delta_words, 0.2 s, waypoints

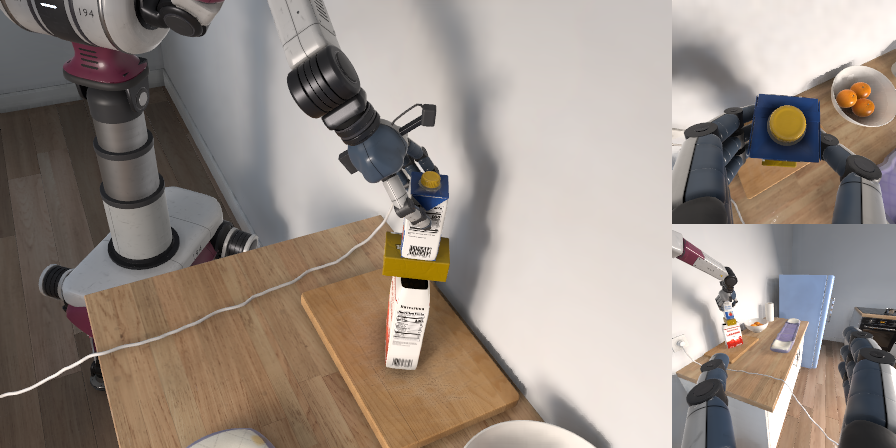R -602 477 943, 69 7 -72, -71 -10 -69, 126, tips 0 -75 145, 23 74 147, 0 74 147, -23 74 147. L 153 573 720, 64 77 -6, -10 0 -99, 55, tips 0 37 145, 23 -35 147, 0 -35 147, -23 -35 147. Camera 1812, 3 65 76, 100 -5 0

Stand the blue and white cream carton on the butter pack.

R right 0 L left 5 up 8 away 1 open 22t500515500i500486500m500486500r500486500
